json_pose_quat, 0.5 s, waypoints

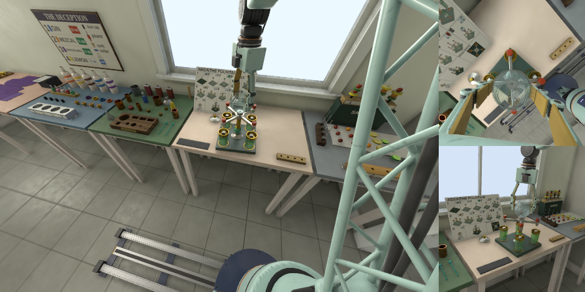R 708 283 263, 0 1 -100, -79 -62 0, 107. Base. Camera 56 229 660, 64 16 -75, 25 -97 0
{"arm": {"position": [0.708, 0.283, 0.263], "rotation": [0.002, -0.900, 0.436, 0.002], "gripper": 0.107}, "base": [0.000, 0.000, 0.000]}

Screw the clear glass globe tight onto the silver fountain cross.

{"arm": {"rotation": [0.003, -0.644, 0.765, 0.000], "gripper": 0.101}}
